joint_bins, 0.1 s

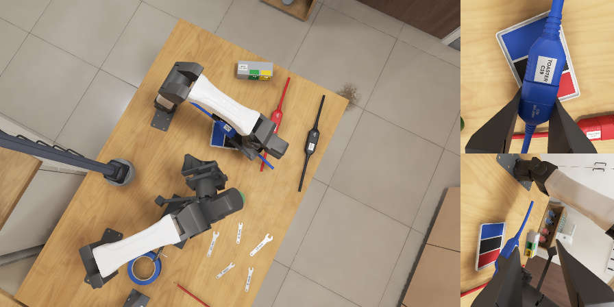R joints 45 29 65 56 33 17, 261 114 1092, -40 78 -48, -47 27 84, 48. L joints 8 21 91 75 89 -12, 350 265 948, -13 -1 -99, 33 94 -5, 37. Camera 402 66 1916, -5 14 -99, 94 35 0

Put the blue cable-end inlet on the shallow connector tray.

128 128 128 128 128 128 164 129 129 130 126 129 124 93
